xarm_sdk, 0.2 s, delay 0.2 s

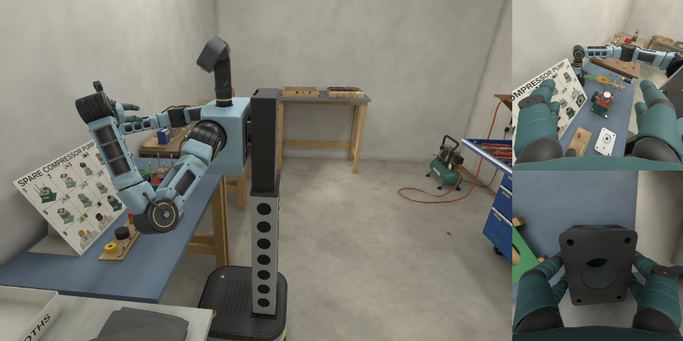R 602 -85 45, 1 9 -100, 11 99 9, 76, tips 18 -45 132, 19 47 132, -19 47 132, -19 -45 132. L 344 241 420, 33 -87 -36, -90 -41 16, 112, tips 19 66 131, 19 -66 131, -19 -66 131, -19 66 131. Base. Camera -204 1111 667, 11 -90 -42, -99 -12 0
right.set_servo_cartesian([601.7, -84.7, 45.2, 174.7, -0.1, 173.7])
right.set_gripper_position(576)
right.move_thumb(18.5, -45.1, 131.5)
right.move_index(18.6, 46.8, 131.8)
right.move_middle(-18.6, 46.7, 131.7)
right.move_ring(-18.6, -45.3, 131.8)
left.set_servo_cartesian([344.4, 241.0, 420.0, 155.6, -66.7, -42.9])
left.set_gripper_position(850)
left.move_thumb(18.6, 66.1, 131.0)
left.move_index(18.6, -66.1, 131.0)
left.move_middle(-18.6, -66.1, 131.0)
left.move_ring(-18.6, 66.2, 131.0)
base.move(0.0, 0.0, 0.0)

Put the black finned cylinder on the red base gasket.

right.set_servo_cartesian([602.6, -84.6, 48.4, 174.5, -0.1, 173.7])
right.set_gripper_position(462)
right.move_thumb(18.5, -13.6, 126.7)
right.move_index(18.6, -2.8, 119.7)
right.move_middle(-18.6, -3.0, 119.5)
right.move_ring(-18.6, 3.4, 118.8)
left.set_servo_cartesian([344.6, 241.1, 420.0, 155.6, -66.6, -43.0])
base.move(0.1, -0.1, 0.0)
